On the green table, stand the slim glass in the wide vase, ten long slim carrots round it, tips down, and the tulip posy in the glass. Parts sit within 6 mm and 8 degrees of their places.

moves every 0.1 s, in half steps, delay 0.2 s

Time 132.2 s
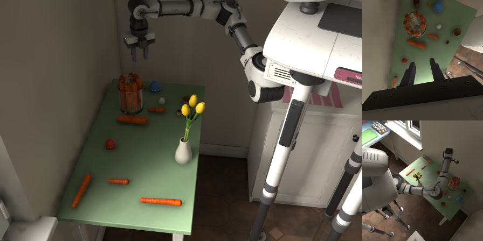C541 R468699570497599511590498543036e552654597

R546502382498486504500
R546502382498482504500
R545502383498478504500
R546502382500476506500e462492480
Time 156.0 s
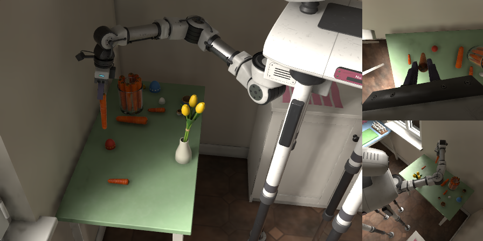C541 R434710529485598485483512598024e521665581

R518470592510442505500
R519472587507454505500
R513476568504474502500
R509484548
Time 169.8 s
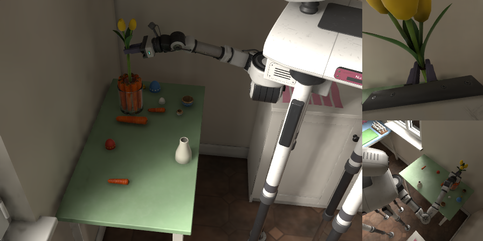C541 R446705601403524503504502600015e589716603

R500572500e508534485
R500576500
R500572500
R500564500
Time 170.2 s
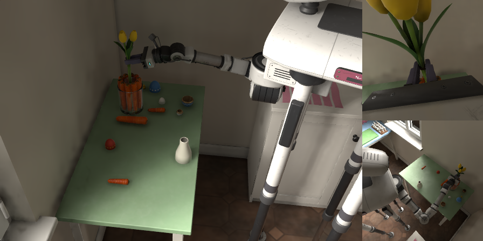C541 R446719601403524503504502600015e591723600

R501552502
R502538499
R500526500
R500514500
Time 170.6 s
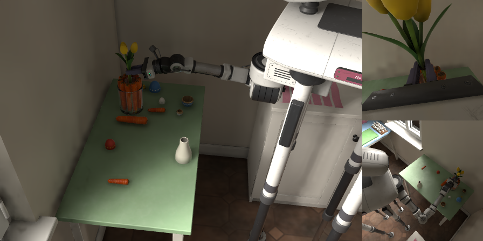C541 R446731601403523503504502600015e592731596

hold
hold
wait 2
R500506500
R500512500
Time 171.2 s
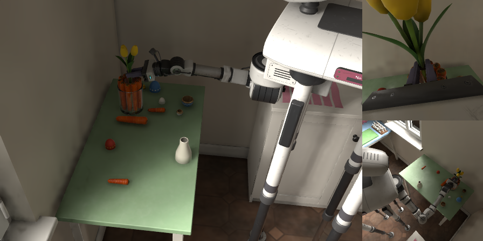C541 R446734601403524503504502600015e592732595

R500512500
R500510500
R500508500
R500506500
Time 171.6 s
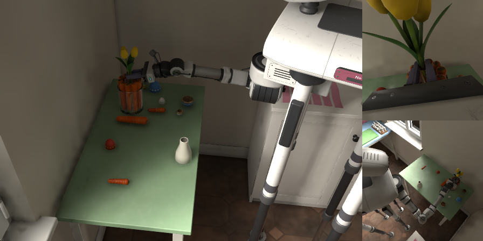C541 R446736601403524503504502600015e592733595

hold
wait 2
R500500500500500500505
hold
hold
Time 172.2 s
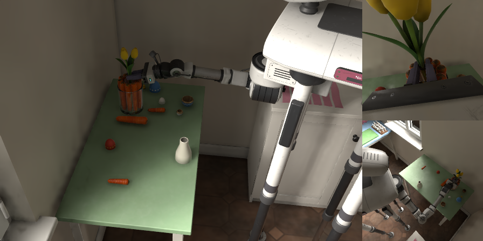C541 R446737601403523503504502600015e592734594

hold
hold
hold
hold
hold
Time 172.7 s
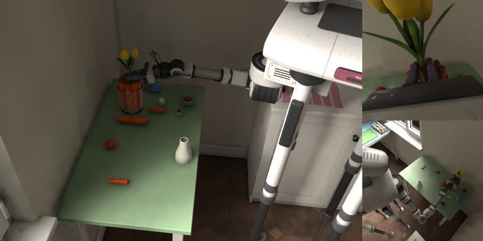C541 R446737601403523503504502600020e592734594

hold
hold
hold
hold
hold
R500500500500500500522
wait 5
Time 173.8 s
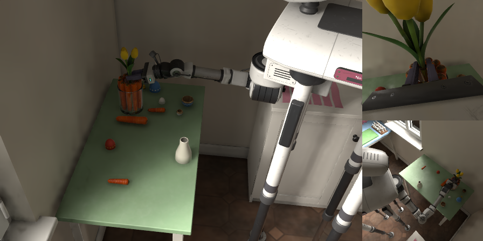C541 R446737601403523503504502600022e592734594

hold
hold
R523494499e524490503
R546484498
R561466498
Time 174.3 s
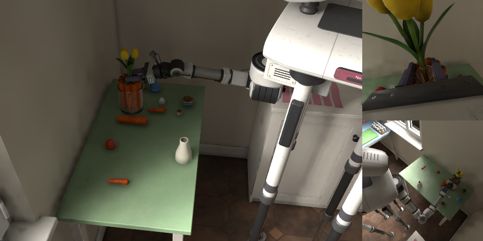C541 R446737601403523503504502600042e592734594

R567450495500498500540
R566438497500498500540
R561430498500500500540e558454503
R556424497500500500540e554450504
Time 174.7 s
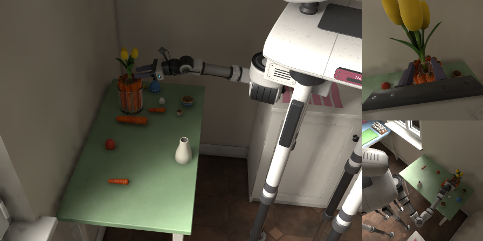C541 R458730600403523503504502600042e604730595

R550424497500500500540e545446506
R537436497500500500540e534452506
R526450499500500500529
R513472500
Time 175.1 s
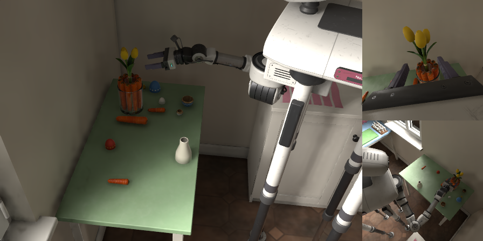C541 R471715600403523503504501600080e616719595

hold
R500500500
hold
R500500500
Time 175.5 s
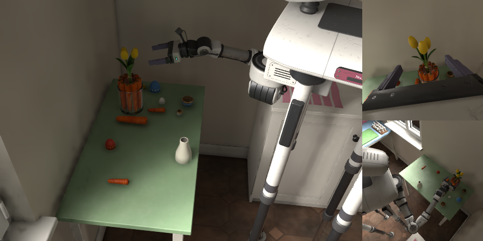C541 R474708600403524503504501600109e619714596

hold
hold
hold
hold
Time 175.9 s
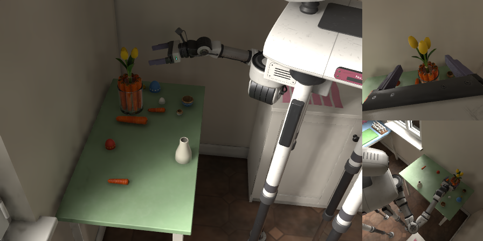C541 R474708600403524503504501600109e619714596

hold
hold
hold
hold
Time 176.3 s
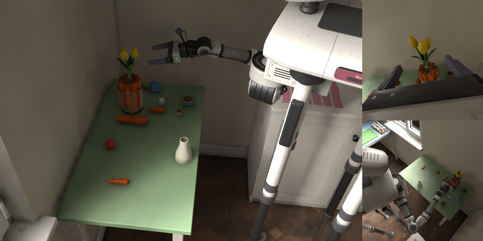C541 R474708600403524503504501600109e619714596

done
